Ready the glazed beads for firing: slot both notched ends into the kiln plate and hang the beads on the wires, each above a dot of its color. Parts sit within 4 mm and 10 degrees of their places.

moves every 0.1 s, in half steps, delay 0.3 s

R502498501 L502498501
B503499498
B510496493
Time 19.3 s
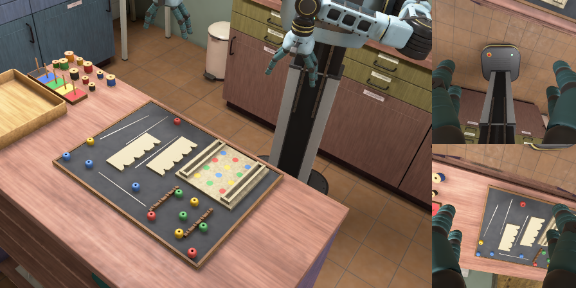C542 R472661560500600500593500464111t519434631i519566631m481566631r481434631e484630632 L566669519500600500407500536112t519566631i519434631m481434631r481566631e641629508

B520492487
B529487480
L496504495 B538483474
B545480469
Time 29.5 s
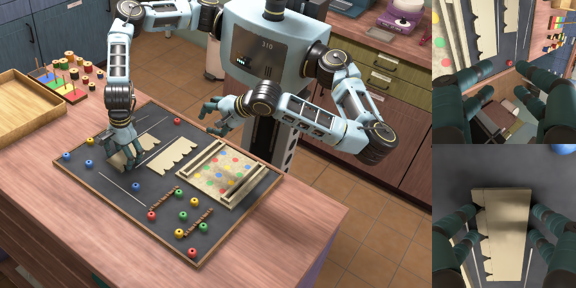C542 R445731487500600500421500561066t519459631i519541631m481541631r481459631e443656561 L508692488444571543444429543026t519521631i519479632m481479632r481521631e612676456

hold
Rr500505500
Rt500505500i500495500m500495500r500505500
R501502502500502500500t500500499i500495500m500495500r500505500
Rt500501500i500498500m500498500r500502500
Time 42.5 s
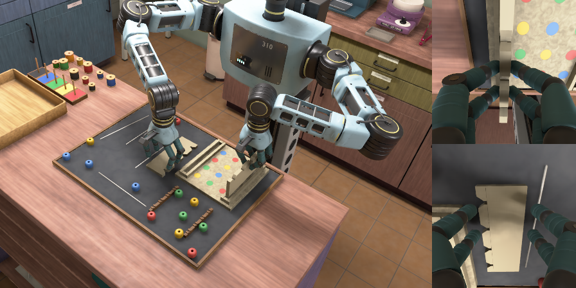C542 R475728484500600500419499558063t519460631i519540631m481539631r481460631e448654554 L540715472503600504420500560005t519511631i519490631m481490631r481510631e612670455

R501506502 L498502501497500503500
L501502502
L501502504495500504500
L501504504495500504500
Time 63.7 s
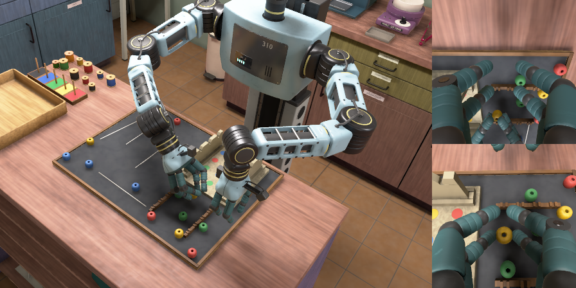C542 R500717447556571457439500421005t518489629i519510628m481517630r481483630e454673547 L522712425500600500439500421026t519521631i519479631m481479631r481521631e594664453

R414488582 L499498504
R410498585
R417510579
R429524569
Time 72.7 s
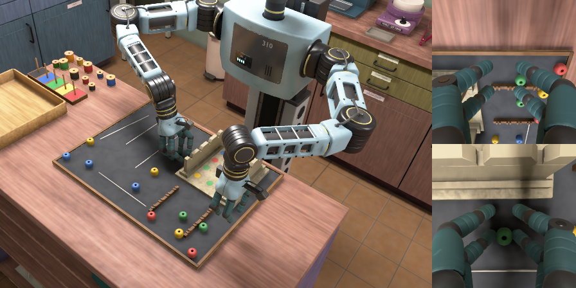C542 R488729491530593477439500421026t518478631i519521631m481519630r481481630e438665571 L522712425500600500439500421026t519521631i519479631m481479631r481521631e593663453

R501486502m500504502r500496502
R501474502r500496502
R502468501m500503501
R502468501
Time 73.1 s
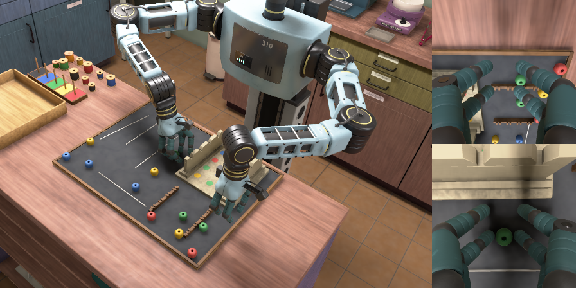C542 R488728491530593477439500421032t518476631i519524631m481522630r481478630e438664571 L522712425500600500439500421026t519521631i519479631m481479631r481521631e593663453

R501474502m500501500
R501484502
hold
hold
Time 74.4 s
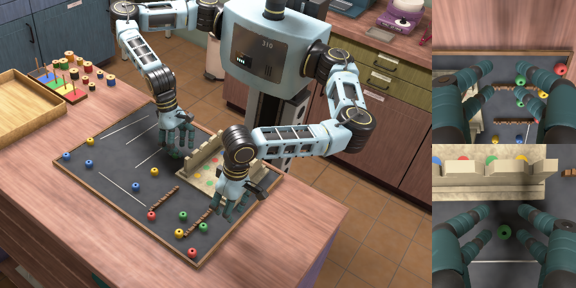C542 R488723490530593477439500421032t518476631i519524631m481524631r481476631e438662572 L522712425500600500439500421026t519521631i519479631m481479631r481521631e593663453

hold
Rt500498501i500502501m500502501r500498501
Rt500488503i500512503m500512503r500488503
Rt500475503i500527503m500527503r500473503
Rt500467500i500535500m500534500r500465500
Rt500470497i500531497m500531497r500469497
hold
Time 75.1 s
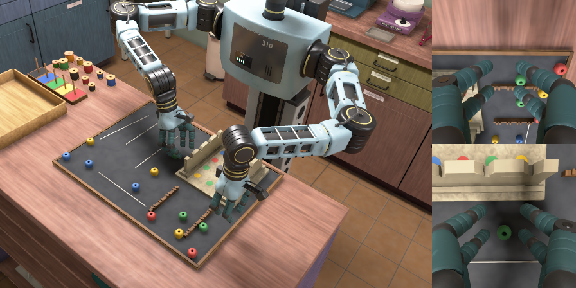C542 R488723490530593477439500421045t518469633i519530633m481530633r481470633e438662572 L522712425500600500439500421026t519521631i519479631m481479631r481521631e593663453

hold
Rm500504499
hold
R499498502500502500500t500512500i500488500m500488500r500511500
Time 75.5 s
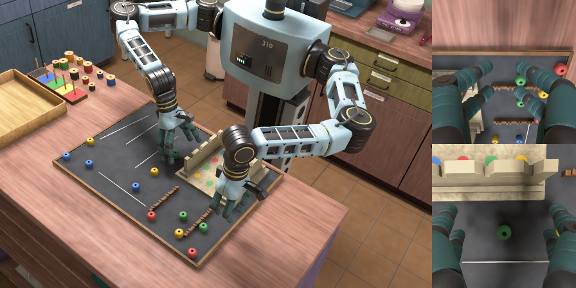C542 R488723490530593477439500421111t518435632i519564631m481564631r481436632e438662572 L522712425500600500439500421026t519521631i519479631m481479631r481521631e593663453

R497498503502508501500
R493500504504518501500t500510500i500489500m500489500r500511500
R489500505509528502500t500510499i500490499m500490499r500510499
R483500507511542501500t500510499i500489498m500489498r500510499
R479500508515552502500t500510496i500489494m500489494r500510496
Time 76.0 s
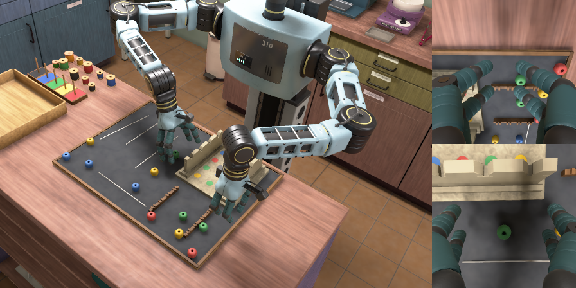C542 R487723490529593477437501422094t518445632i519555632m481555632r481444632e438662572 L522712425500600500439500421026t519521631i519479631m481479631r481521631e593663453

R475500507516562504500t500512487i500486487m500486487r500512488e502478499
R473502508518566503500t500516482i500484483m500484483r500517482
R471500508518568503500t500514485i500487485m500486485r500515484
R471500508520568503500t500510489i500491489m500490489r500511488
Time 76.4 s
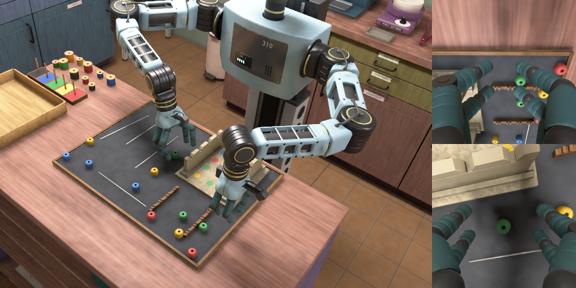C542 R484723491523595477420505440069t518457629i519543628m481543628r481456629e438660572 L522712425500600500439500421026t519521631i519479631m481479631r481521631e593664453

R471500508520570503500t500508495i500492494m500492494r500508493
R471502508520570503500t500509497i500492496m500492496r500508496
R471502508518570503500t500510499i500490498m500491498r500509498
R471502508518568503500t500506499i500489499m500492499r500510499
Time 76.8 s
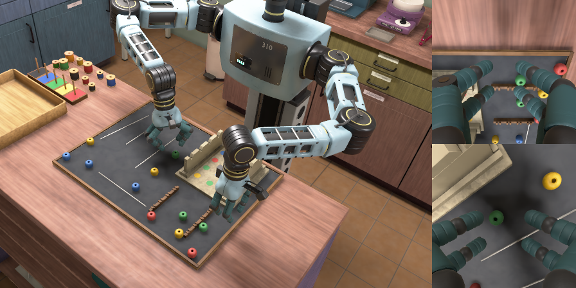C542 R479723492513597481403508476037t518474611i519527612m481527612r481473612e439657571 L522712425500600500439500421026t519521631i519479631m481479631r481521631e593664453

R471500508520568503500t500505500i500495500r500506500
R471500507520568503500t500504500i500495500m500495500r500505500
R473500508518562503500t500501499i500499499m500499499r500501499
R477502507516554504500t500503499i500495498m500496498r500504498e509490481
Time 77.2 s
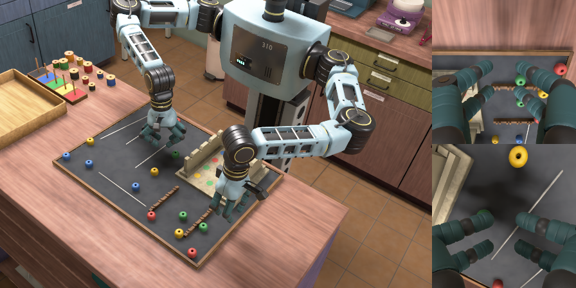C542 R474724494505599488402507517016t519484609i519516609m481517609r481483609e440656569 L522712425500600500439500421026t519521631i519479631m481479631r481521631e593664453

R481500506511544503500t500501499i500499499m500499499r500501499
R487500504509532502500t500502499i500497498m500497498r500504498
R493500504504520501500t500499501i500501501m500501501r500499501
R497500503502510501500t500501500i500498500m500499500r500502500
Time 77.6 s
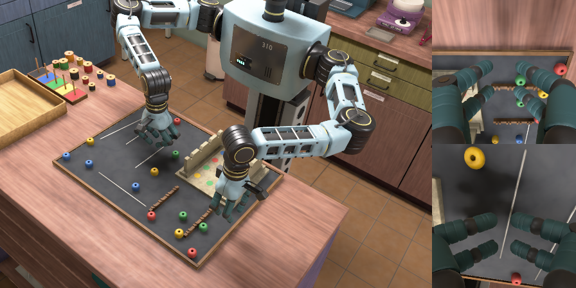C542 R470724495501600496412503548011t518486608i519514608m481514608r481486609e441655567 L522712425500600500439500421026t519521631i519479631m481479631r481521631e593664453

Rt500502499i500496499m500497499r500503499
Ri500496498m500496498r500504498
Rt500499501i500502501m500500501r500499501
hold
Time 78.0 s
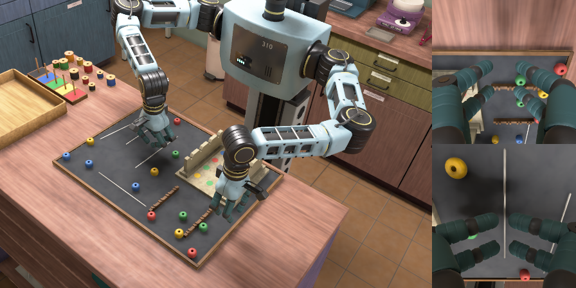C542 R468724495500600500421500561008t518487608i519512608m481513608r481487608e441654566 L522712425500600500439500421026t519521631i519479631m481479631r481521631e593664453

R501500502m500502502
R501506502
R501514502
R501526502
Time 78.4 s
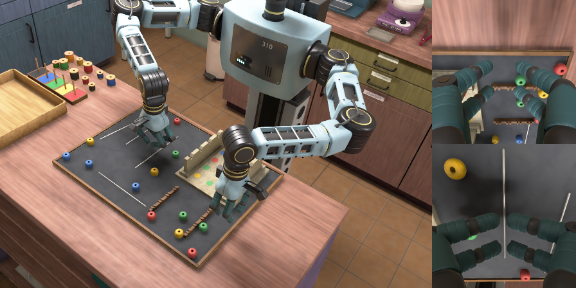C542 R468724495500600500421500561006t518488608i519511608m481511608r481489608e441654566 L522712425500600500439500421026t519521631i519479631m481479631r481521631e593664453

R501536502
R499542502
R499544502
R501542502
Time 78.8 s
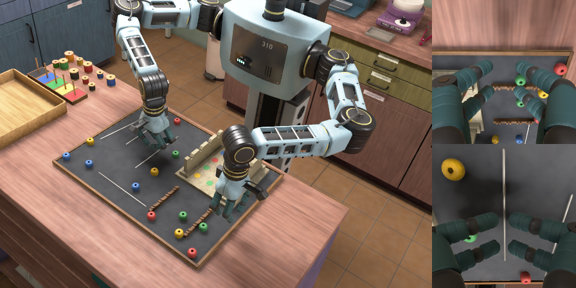C542 R468727495500600500421500561009t518487609i519513609m481512609r481488609e441656565 L522712425500600500439500421026t519521631i519479631m481479631r481521631e593664453

R501534504
R501524502
R501514502
R501506502
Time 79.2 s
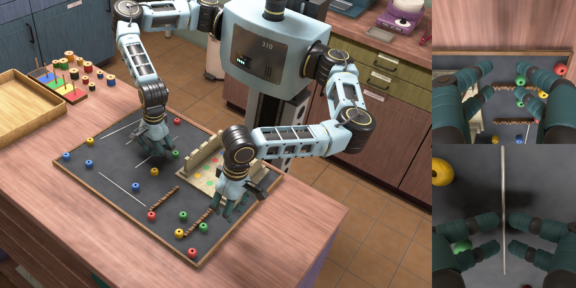C542 R467734495500600500421500561009t518487609i519513609m481512609r481488609e442659564 L522712425500600500439500421026t519521631i519479631m481479631r481521631e593664453

hold
hold
R501502502t500505500i500496500m500496500r500505500
R501504502500498500500
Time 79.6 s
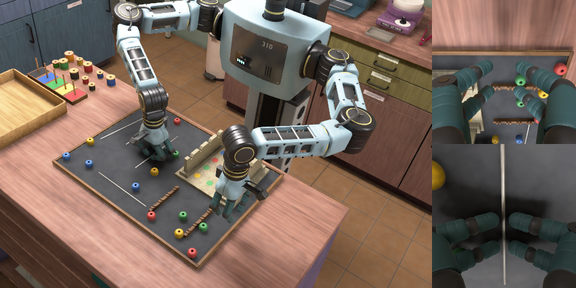C542 R467737495500600500421500561008t518487609i519513609m481512609r481488609e442660564 L522712425500600500439500421026t519521631i519479631m481479631r481521631e593664453

R501506502i500495500m500495500
Rt500505500i500496500m500496500r500505500
Ri500496501m500496501
Rt500500501i500499500m500499500r500501500
Rt500501499i500497498m500497498r500503498
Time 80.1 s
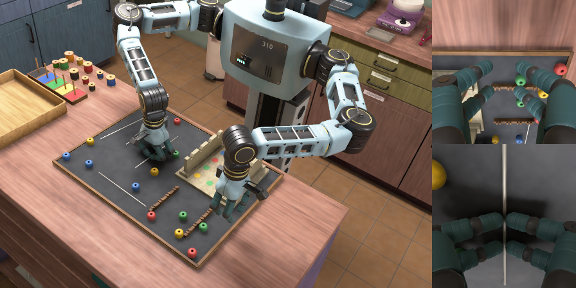C542 R468737495500600500420500561001t518492608i519509608m481509608r481492608e442660564 L522712425500600500439500421026t519521631i519479631m481479631r481521631e593664453

R501504502i500497498m500497498r500503498
R501496502t500502499
R501488504500502500500
R501480504
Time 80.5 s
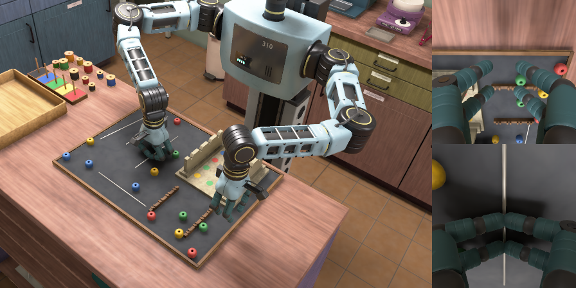C542 R468737495500600500420500560000t518495608i519506608m481506608r481494608e442660564 L522712425500600500439500421026t519521631i519479631m481479631r481521631e593664453

R501476502i500497498m500497498r500503498
R501482502i500496498m500496498r500504498
R501490502
Rt500502498
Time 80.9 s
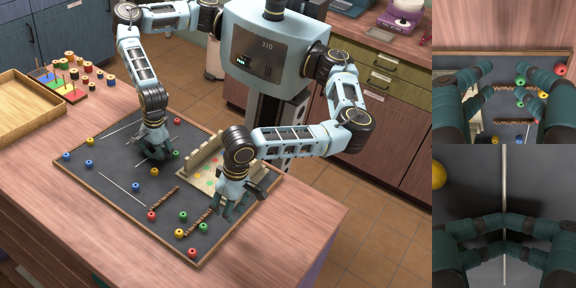C542 R468736495500600500421500561000t518495608i519506608m481506608r481495608e441659564 L522712425500600500439500421026t519521631i519479631m481479631r481521631e593664453

Ri500496497m500496497r500504497
hold
hold
R502490501
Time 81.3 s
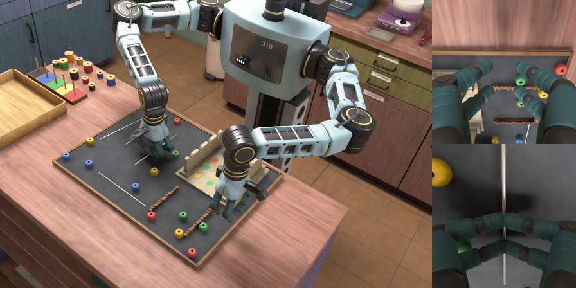C542 R468734495500600500421500561000t518495608i519506608m481505609r481495609e441659564 L522712425500600500439500421026t519521631i519479631m481479631r481521631e593664453

R502480501
R502462499500504500500
R503444497500508500500
R506424492498512501500
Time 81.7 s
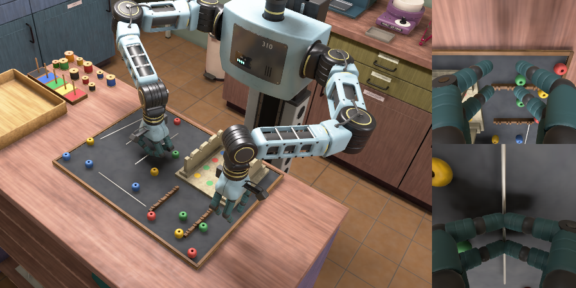C542 R468733495500600500421500561000t519495608i519506608m481505608r481495609e441658564 L522712425500600500439500421026t519521631i519479631m481479631r481521631e593664453

R509410487498516499500e508460498
R511408482496524499500
R515414473496530499500
R522434460494542500500
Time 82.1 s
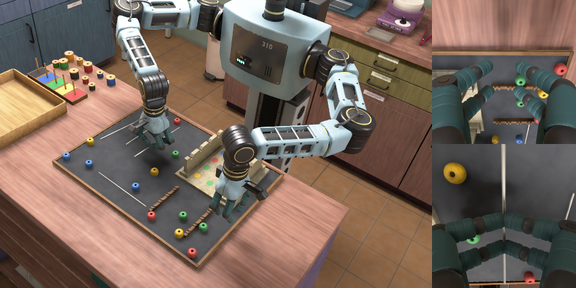C542 R468724494500600499424500565000t519495608i519506608m481505608r481495609e442655565 L522712425500600500439500421026t519521631i519479631m481479631r481521631e593664453

R528454448494552500500
R533474436491562498500
R539488428489568499500
R541496426489574499500
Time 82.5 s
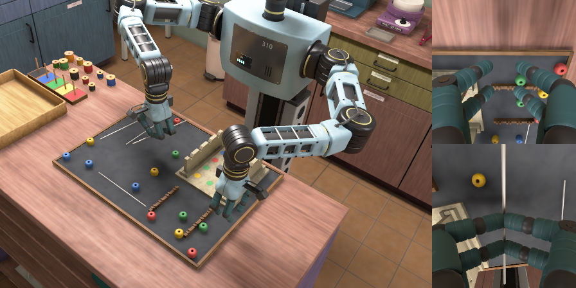C542 R471709487500600496441503581000t519495608i519506608m481505608r481495609e445648561 L522712425500600500439500421026t519521631i519479631m481479631r481521631e593664453

R542500423487574500500
R542500423487576500500
R542500423487574500500
R542500423487574500500
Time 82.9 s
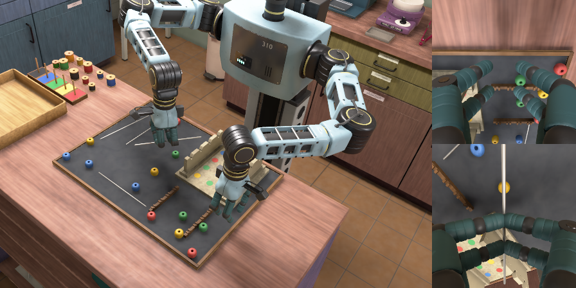C542 R478708474498600491478508597000t519495608i519506608m481505608r481495609e452647551 L522712425500600500439500421026t519521631i519479631m481479631r481521631e593664453

R541502426487574500500
R536512431487568500500
R531524441487560500500
R522544456490548501500
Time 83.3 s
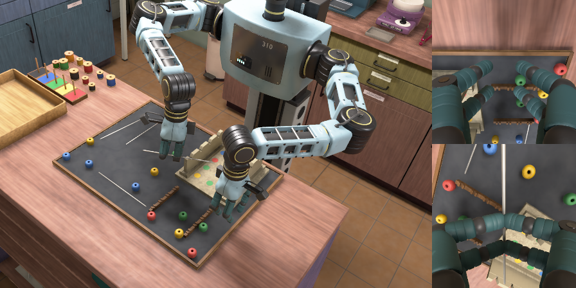C542 R484708462494599487516513598000t519495608i519506608m481505608r481495609e460647543 L522712425500600500439500421026t519521631i519479631m481479631r481521631e593664453

R516562468492536500500
R511576480494526500500
R508580485496520499500
R508578491496516499500
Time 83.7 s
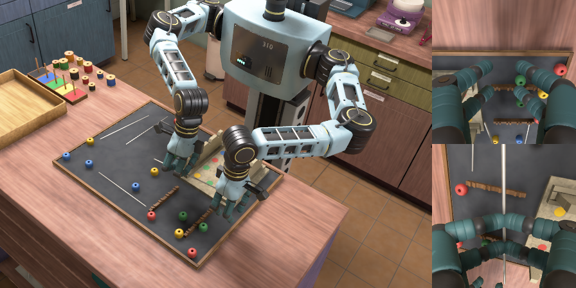C542 R489713452489598485548518586000t519495608i519506608m481505608r481495609e471650535 L522712425500600500439500421026t519521631i519479631m481479631r481521631e593664453

R507568494496512501500
R504554499
R500540500
R499526502
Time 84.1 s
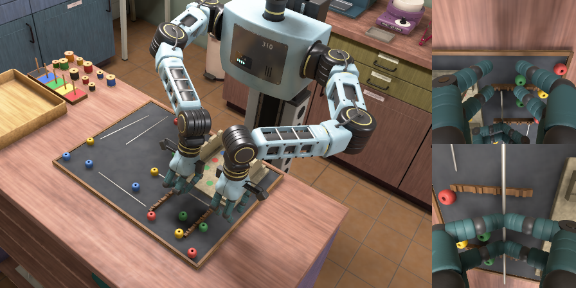C542 R491728449488598484558520579000t519495608i519506608m481505608r481495609e476659531 L522712425500600500439500421026t519521631i519479631m481479631r481521631e593664453

R499516502
hold
hold
hold
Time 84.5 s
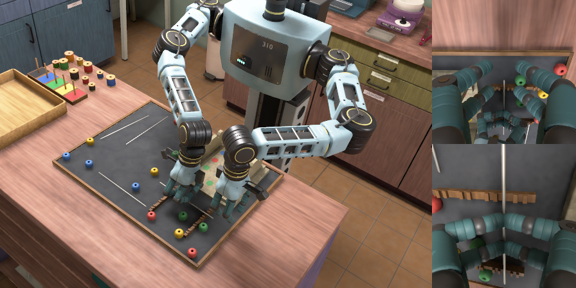C542 R491733449487598484559521578000t519495608i519506608m481505608r481495609e477662530 L522712425500600500439500421026t519521631i519479631m481479631r481521631e593664453

hold
hold
R499498504
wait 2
R499498504500502500500t500501499i500498498
Rt500501500i500499500m500499499r500501499
Rt500499500i500501500m500501500r500499500
R499498504t500497500i500503500m500504500r500496500
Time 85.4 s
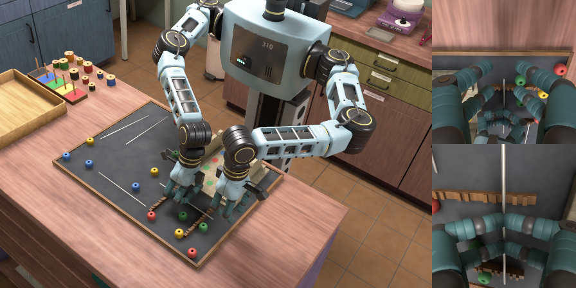C542 R491734449487598483559521578000t519495608i519506608m481505608r481495608e477662530 L522712425500600500439500421026t519521631i519479631m481479631r481521631e593664453

R499494504t500494500i500506500m500506500r500494500
R499488504t500491500i500509500m500509500r500491500
R499476504t500492501
R499466504i500505501
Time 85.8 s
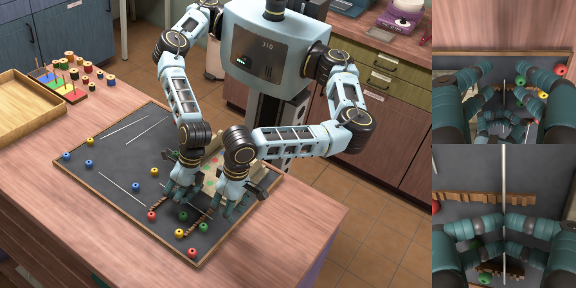C542 R491734449487598484560521577000t519492608i519508608m481509608r481492609e477662530 L522712425500600500439500421026t519521631i519479631m481479631r481521631e593664453

R501454504
R501448504r500498500
R501452504
R499460504e504476501
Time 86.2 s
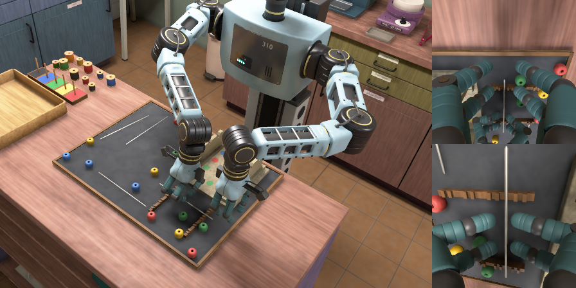C542 R490729449487598484560521577014t518484609i519515609m481515609r481485609e477660531 L522712425500600500439500421026t519521631i519479631m481479631r481521631e593664453

R499476504
hold
hold
hold
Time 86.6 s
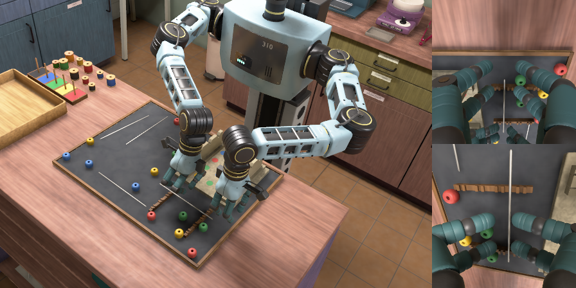C542 R491722449487598484560521577015t518484609i519515609m481516609r481484609e476657531 L522712425500600500439500421026t519521631i519479631m481479631r481521631e593664453

Rm500501501r500500501
Rt500494508i500506508m500506508r500495508
Rt500480519i500521519m500521519r500480519
Rt500464521i500539521m500539521r500462521
Rt500459513i500540515m500540515r500460515
Rt500472504i500533505m500532505r500467505
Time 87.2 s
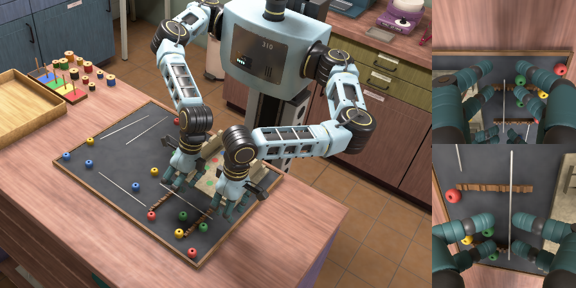C542 R491722449487598484560521577021t519480614i519518613m481519613r481481613e477655531 L522712425500600500439500421026t519521631i519479631m481479631r481521631e593664453

Rt500486500i500518500r500482500
Rt500494499
hold
R499498504500498500500t500505500i500495500m500494500r500506500 Lt500496500i500505500m500505500r500495500
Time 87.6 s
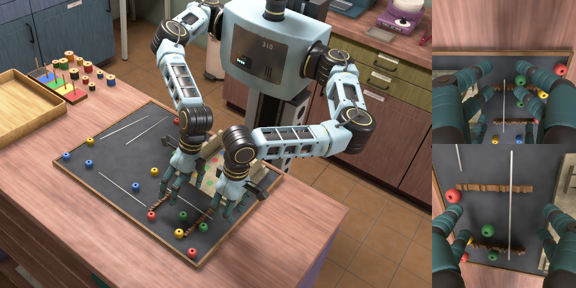C542 R491722449487598484560521577107t518438632i519561632m481561632r481439632e477655531 L522712425500600500439500421026t519521631i519479631m481479631r481521631e593664453

R490498507501494502500t500512500i500488500m500487500r500512500
R478496511500488508500t500512500m500488500r500512500 L499500504t500496500i500505500m500505500r500495500
R458494519500480515500t500511500i500490500m500489500r500511500 L490504509498500501500t500496500i500504500m500504500r500496500
R441492526502472520500t500511500i500490500m500489500r500511500 L482512518496500501500t500498500i500504499m500504499r500496499
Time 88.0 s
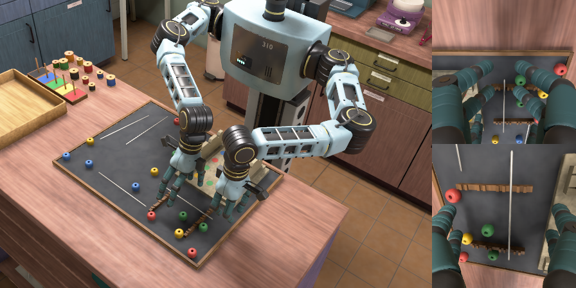C542 R490722449487598484559521578109t518437631i519563632m481562631r481437631e477655531 L522712425500600500439500421022t519519631i519481631m481481631r481519631e593664453

R421492536502460529500t500511500i500490500m500488500r500511500 L467524529492498502500t500493497i500512495m500512495r500488495
R404490541504452536500t500511500i500490500m500489500r500511500 L455534538488498503500t500498500i500504499m500504499r500496499
R393488546504446541500t500511500i500490500m500489500r500511500 L445542545487500504500t500493498i500511496m500510496r500489496
R389488547504444543500t500511500i500490500m500488500r500511500 L445542547487500504500t500501501i500499501m500499501r500500501
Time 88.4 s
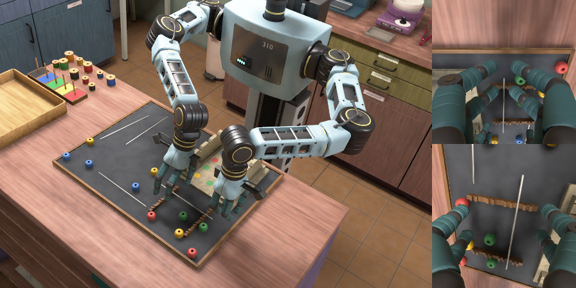C542 R481721452479596482544526586077t518455631i519548632m481546631r481453632e471652535 L520714427500600498439498421010t519514630i519488630m481488630r481512630e592665453

R387488550504444543500t500512500i500490500m500488500r500511500 L454536541488500503500t500503502i500494503m500494503r500506503
R387488550504444543500t500511500i500489500m500488500r500512500 L465526531t500504502m500493503r500507503
R389488549504442543500t500506500i500488500m500495500r500507500 L481516520496500501500i500494502
R391488549504442543500t500504499i500494499m500495499r500506499 L491506511498500501500
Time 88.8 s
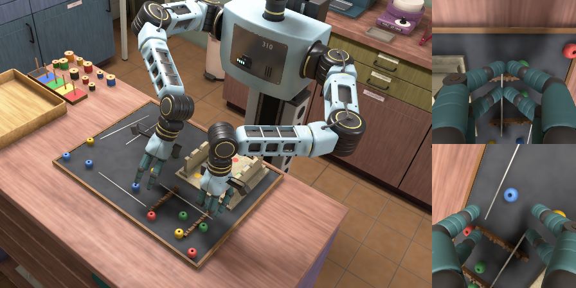C542 R465719458466591475513531594056t518466632i519539632m481535631r481464632e463648541 L512721433498600491439492421001t519511630i519493628m481492629r481507629e589667454

R394490550504442543500i500494499r500504499e442494580
R394490550504444543500t500504499i500496499m500494499r500506499e438512587 Lr500501500
R396492549504444543500t500500501i500497500m500498500r500502500e438528593
R401498548504446541500t500503499i500495499m500496499r500504499e443538596
